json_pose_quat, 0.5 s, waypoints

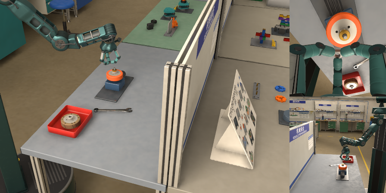R 550 -104 170, 3 -1 -100, -14 -99 0, 13, tips 0 -15 136, 13 7 136, -13 8 136. Base. Camera -70 -1682 1059, 40 73 -55, 88 -47 2
{"arm": {"position": [0.550, -0.104, 0.170], "rotation": [0.001, 0.997, -0.072, 0.017], "gripper": 0.013, "thumb": [0.000, -0.015, 0.136], "index": [0.013, 0.007, 0.136], "middle": [-0.013, 0.008, 0.136]}, "base": [0.000, 0.000, 0.000]}

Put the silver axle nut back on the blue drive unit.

{"arm": {"position": [0.573, -0.114, 0.156], "rotation": [0.007, 0.993, 0.118, 0.021], "gripper": 0.000, "thumb": [0.000, -0.014, 0.135], "index": [0.011, 0.004, 0.134], "middle": [-0.011, 0.005, 0.134]}}
